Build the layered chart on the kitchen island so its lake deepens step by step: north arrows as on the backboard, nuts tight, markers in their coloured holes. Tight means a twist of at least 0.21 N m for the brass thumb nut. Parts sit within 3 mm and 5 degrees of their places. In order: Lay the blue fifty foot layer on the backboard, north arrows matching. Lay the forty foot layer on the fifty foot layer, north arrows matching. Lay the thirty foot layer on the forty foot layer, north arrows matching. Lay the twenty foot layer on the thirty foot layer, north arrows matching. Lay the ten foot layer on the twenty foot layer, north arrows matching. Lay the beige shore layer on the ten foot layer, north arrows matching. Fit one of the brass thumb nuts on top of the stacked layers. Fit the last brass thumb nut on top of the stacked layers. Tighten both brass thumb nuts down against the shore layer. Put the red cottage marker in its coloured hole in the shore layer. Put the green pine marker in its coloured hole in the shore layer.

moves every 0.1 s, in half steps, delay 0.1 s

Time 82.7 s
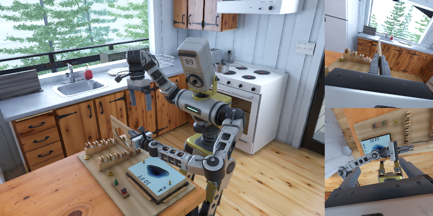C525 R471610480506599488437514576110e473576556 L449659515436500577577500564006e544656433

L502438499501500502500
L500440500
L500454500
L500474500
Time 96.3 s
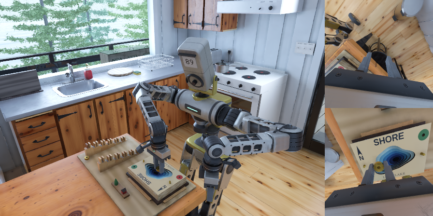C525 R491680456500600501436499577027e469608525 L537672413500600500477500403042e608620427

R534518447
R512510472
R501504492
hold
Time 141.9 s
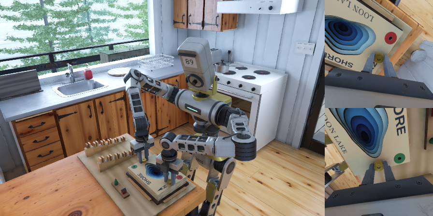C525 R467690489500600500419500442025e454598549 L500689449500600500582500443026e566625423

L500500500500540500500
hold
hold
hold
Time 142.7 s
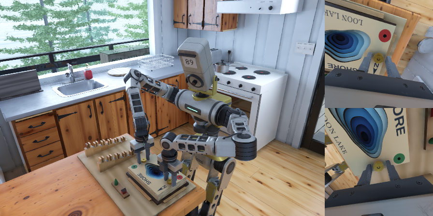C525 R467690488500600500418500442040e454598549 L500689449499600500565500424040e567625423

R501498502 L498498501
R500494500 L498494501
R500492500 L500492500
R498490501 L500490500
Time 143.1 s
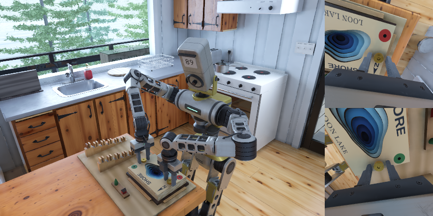C525 R468689489500600500419500442040e455598549 L500689449499600500565500424040e567625423

R500482500 L500484500
R500470500 L500474500
R500472500 L500476500
R500486500 L500488500
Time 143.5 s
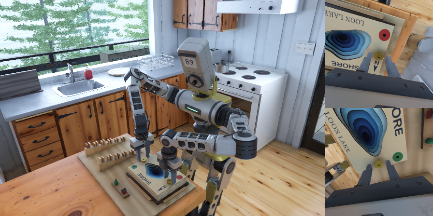C525 R467685489500600500419500442040e455596551 L500685449499600500565501424040e567624423

hold
hold
hold
R500488500501478502500 L489482498498500501500
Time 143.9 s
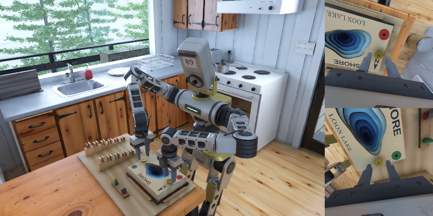C525 R467683489500600500419500442040e455595552 L500683449499600500565501424040e567623423

R497476500500452503500 L469470497495500503500
R488476504500428503500 L429480496493502507500
R477482506500412503500e482510523 L392498492492502510500
R466490507501406504500 L374510490492500510500
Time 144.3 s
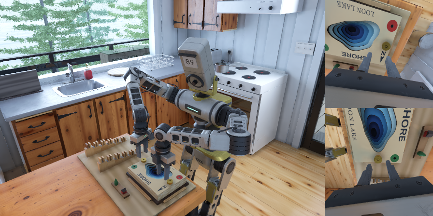C525 R466679489498600499449499414040e453596554 L489679448496600496564500424040e561621425

R462496509499404506500 L371512490491500511500e403504543
R462498509499404506500 L371512490491502511500e405508552
R464498511501404504500 L375512489491502511500
R462496509502406506500 L391510491492500510500
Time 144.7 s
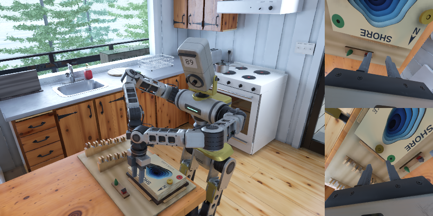C525 R458678491496600497518498402040e448600559 L461682446489599491564500423040e540622434

R462498509503406508500 L415508493493500507500
R462498509503404508500e487516519 L452504494
R462498509503404508500e488514521 L483502497498500504500
R462496509504404509500e488516521
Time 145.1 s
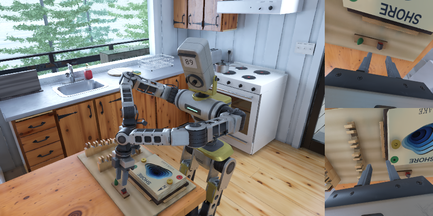C525 R449677493494600495578502438040e444605564 L446683445485598487564500423040e526626445

R462498509504404509500e487520519
R461498507506406508500e489516520
R462498509506406508500e491514518
R462498509507404510500e491514518
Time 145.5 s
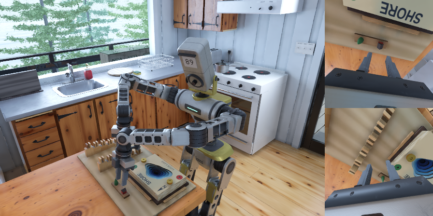C525 R441677495491599493599509504040e442608569 L446683445484598487564500423040e527626444

R462496509506404513500e493514517
R462498509508404511500e494512516
R462498509508406511500
R461498507508406511500
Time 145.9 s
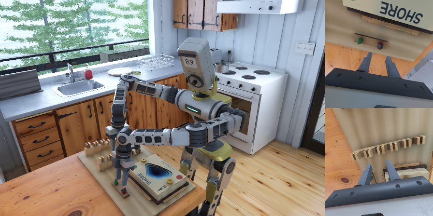C525 R433676497489599491571514569040e440611573 L446683445484598487564500423040e527626444

R462498509509406513500
R462498509509406513500
R462496509512404514500e496508512
R461496510512404514500e498504511
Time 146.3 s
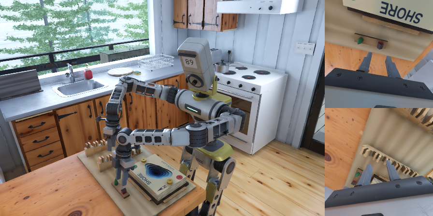C525 R424676499486598489507512599040e439615576 L446683445484598487564500423040e527626444

R462498509512408514500e498506511
R467500508509418513500e497508509
R475498506508434511500
R485498503505462507500
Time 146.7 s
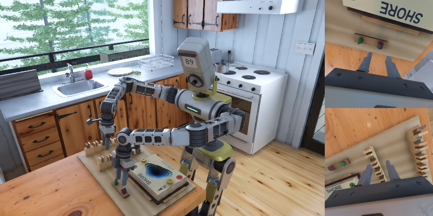C525 R417675501484598487445502583040e438616579 L446683445484598487564500423040e527626444

hold
R500500500500498500500
hold
hold
L501522502
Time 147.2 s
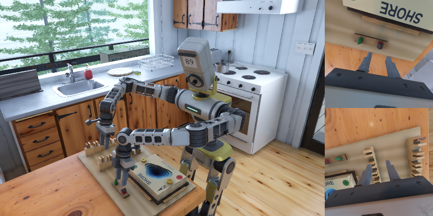C525 R416675501484598487436500577040e438617579 L446683445484598487564500423040e527626444

L501544502
L502556499
L502556499
L500548500
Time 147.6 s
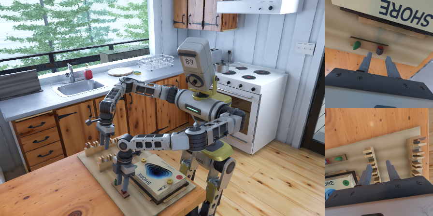C525 R416675501484598487436500577040e438617579 L446692445484598487564500423040e527630444

L500534500
L500518500
hold
hold
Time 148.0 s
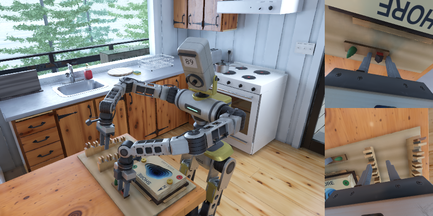C525 R416675501484598487436500577040e438617579 L446699445484598487564500423040e526634444

hold
L500498500500502500460
hold
hold
hold
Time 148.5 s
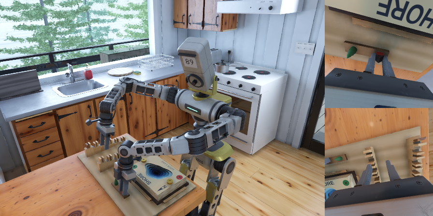C525 R416675501484598487436500577040e438617579 L446699445484598487563500423020e526634444

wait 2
L500492500
L500482500
L500476500
L500472500
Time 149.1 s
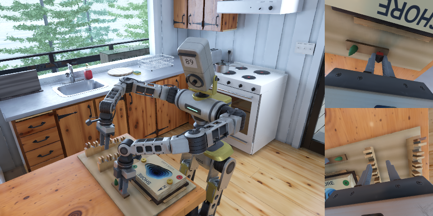C525 R416675501484598487436500577040e438617579 L446696445483598487563500423020e526633444

L500454500
L500436500
L500436500
L500448500
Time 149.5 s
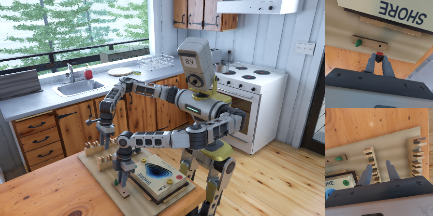C525 R416675501484598487436500577040e438617579 L446685445483598487563500423020e527628444

L500472500
hold
hold
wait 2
L529500507
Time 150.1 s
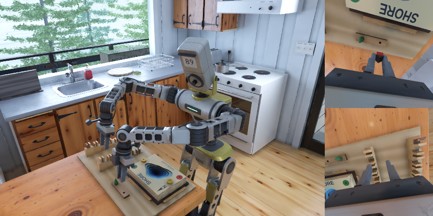C525 R416675501484598487436500577040e438617579 L446680445484598487563500423020e527624444

L560500512
L585498514
L601500520
L610502521
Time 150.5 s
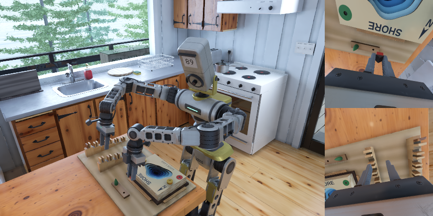C525 R416675501484598487436500577040e438617579 L460680448483598487563501423020e537622436

L611500520e580484461
L611500520e582484467
L611500523e581490473
L605502522e577498478
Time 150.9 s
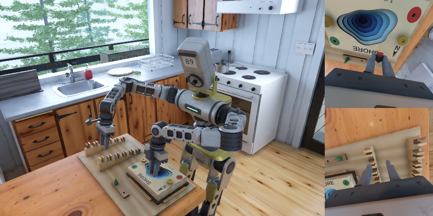C525 R416675501484598487436500577040e438617579 L484680452483598487563501423020e555619427

L599506519e573502483
L581512514
L564518511
L550518509
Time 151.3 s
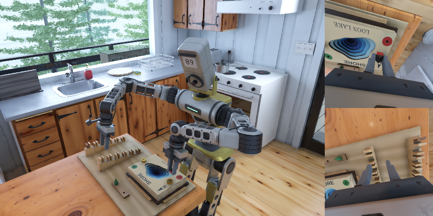C525 R416675501484598487436500577040e438617579 L503681456483598487563501423020e571619423

L540518509
L522512504
hold
hold
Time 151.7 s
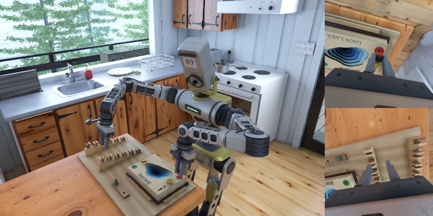C525 R416675501484598487436500577040e438617579 L510684458483598487563500423020e577621422

hold
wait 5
L498508501
L498516501
L498516501
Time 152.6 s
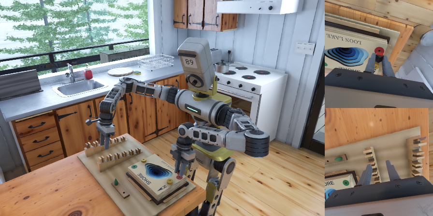C525 R416675501484598487436500577040e438617579 L510685458484598487563500423020e577622422

L500512500
L500510500
L500510500
L500508500
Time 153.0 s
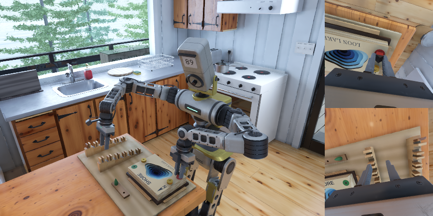C525 R416675501484598487436500577040e438617579 L510688458483598487563500423020e576623422

hold
hold
hold
R510504476 L500500500500500500518
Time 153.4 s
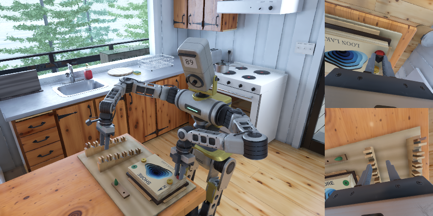C525 R416675501484598487436500577040e438617579 L510689458484598487563500423020e576624422

R523510450 L500498500
R535516427 L500496500
R541518415 L500492500
R544518409 L500490500
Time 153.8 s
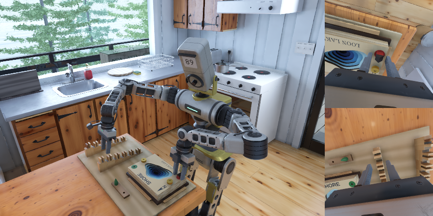C525 R420677492484598487436500577040e439617570 L510689458484598487563500423038e576623422

R545520408 L502488499
R545520408e534508408 L502472499
R543518411 L507450495
R535514424 L528436481
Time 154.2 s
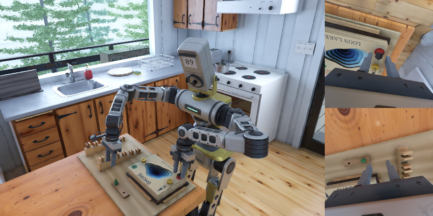C525 R430681471484598487436500577040e444620550 L510685458484598487563500423038e577622422

R526512443 L554430465e585484507
R515506470 L570432454e605498510
R506502491 L575438450e604512516
L567450456e590518518
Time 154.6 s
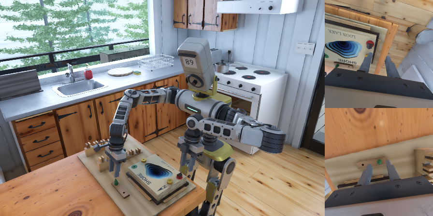C525 R436684459484598487436500577040e451622537 L520670451483598487563501423038e593619423

L554460465
L530478479
R500498500
L500500500
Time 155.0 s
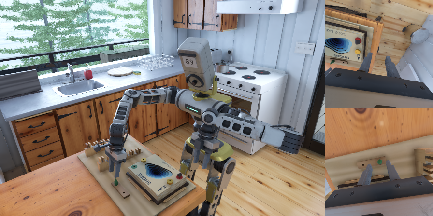C525 R436684459484598487436500577040e451622538 L532661443483598487563501423038e607623427

hold
R500504500
R497522500
R496542498
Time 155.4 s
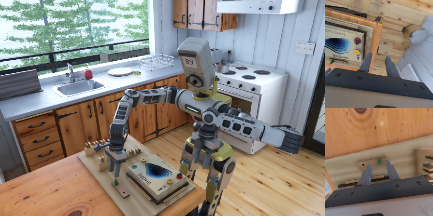C525 R436684459484598487436500577040e451622538 L532661443484598487563500423038e607623427

R498554497
R499556498
R498548501
R498532501
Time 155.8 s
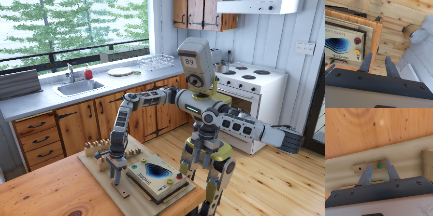C525 R435695458484598487436500577040e451628536 L532661443484598487564500423038e607623427

R500516500
hold
hold
hold
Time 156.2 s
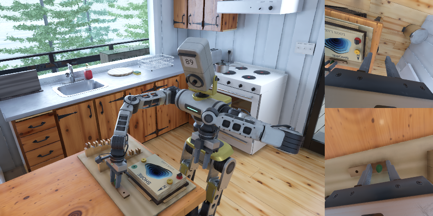C525 R435699458484598487436500577040e450630536 L532661443484598487564500423038e607623427

R500500500500500500460
hold
hold
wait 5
R500492500
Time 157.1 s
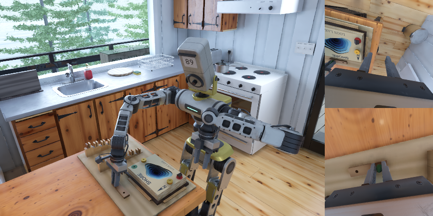C525 R435699458484598487436500577016e450630536 L532662443484598487564500423038e607623427

R500482500
R500476500
R500470500
R500452500
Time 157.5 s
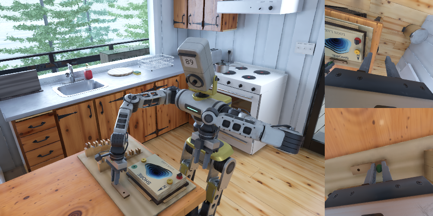C525 R435695458484598487436500577016e450629536 L532661443484598487564500423038e607623427

R500436500
R500436500
R500450500
R498472501
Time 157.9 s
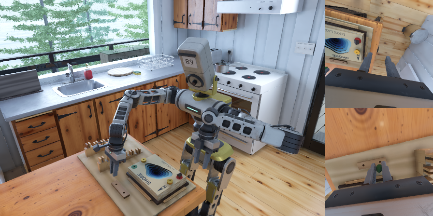C525 R435682458484598486436500577016e451623537 L532661443484598487564500423038e607623427

hold
hold
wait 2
R518500515
R536500534
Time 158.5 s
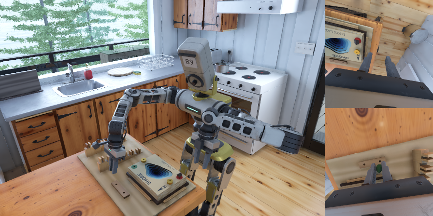C525 R435680458484598487436500577016e451621537 L532661443484598487564500423038e607623427

R554498553
R566498564e479468554
R563506563
R554514553
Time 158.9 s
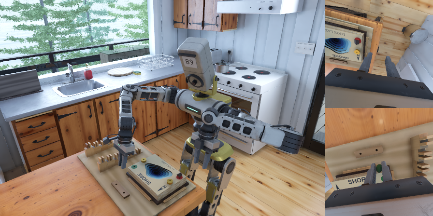C525 R446680469483598486436500577016e446616547 L532662443484598487563500423038e607623427

R538522537
R523526523
R510518510
R504506502
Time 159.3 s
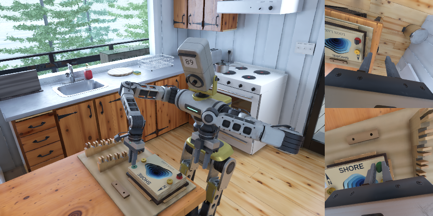C525 R455684477484598487436500577016e444615553 L532661443484598487564500423038e607623427

hold
hold
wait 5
R498508501
R500516503
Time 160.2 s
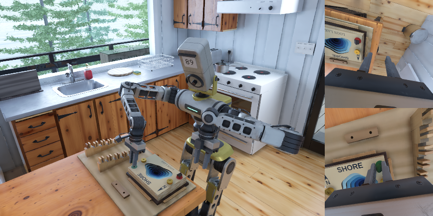C525 R455685478484598487436500577016e444615553 L532661443484598487563500423038e607623427

R500518503
R498514501
R500510500
R500510500
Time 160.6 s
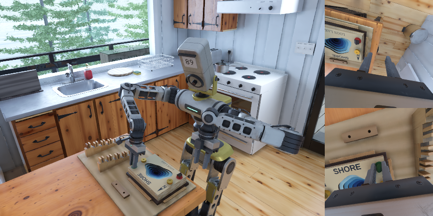C525 R455689478484598487436500577016e444617552 L532661443484598487564500423038e607623427

hold
hold
hold
R500500500500500500521
hold
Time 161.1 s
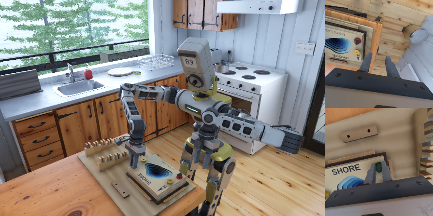C525 R455690478484598487436500577016e444618552 L532661443484598487564500423038e607623427

hold
hold
R500498500
R500494500
R500492500
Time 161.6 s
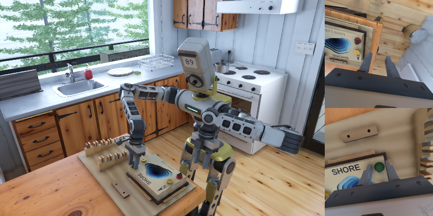C525 R455690478484598487436500577037e444618552 L532662443484598487564500423038e607623427

R500492500
R500490500
R500484500
R499466506
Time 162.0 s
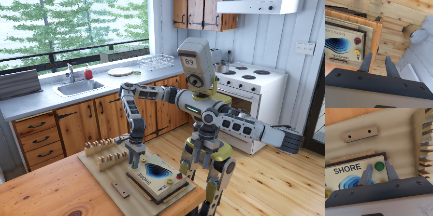C525 R455688478484598487436500577037e444617552 L532662443484598487564500423038e607623427

R495444513
R486434532 L500500500
R476438556e491466565
R470444572
